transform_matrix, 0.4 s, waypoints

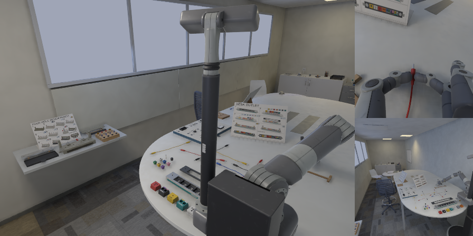R 893 91 26, 68 33 -65, 53 -84 13, 4, tips 0 -16 158, 30 102 174, 0 11 161, -30 104 173. Base. Camera -583 -225 798, 66 67 -35, 70 -71 -2
matrix: 0.501 0.531 0.684 0.893 0.434 -0.837 0.332 0.091 0.749 0.131 -0.650 0.026; gripper: 0.004; thumb: 0.000 -0.016 0.158; index: 0.030 0.102 0.174; middle: 0.000 0.011 0.161; ring: -0.030 0.104 0.173
base: 0.000 0.000 0.000

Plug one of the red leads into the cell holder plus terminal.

matrix: 0.520 0.554 0.650 0.885 0.452 -0.824 0.341 0.091 0.725 0.117 -0.679 0.058; gripper: 0.000; thumb: 0.000 -0.009 0.154; index: 0.030 0.108 0.170; middle: 0.000 -0.003 0.153; ring: -0.030 0.102 0.173
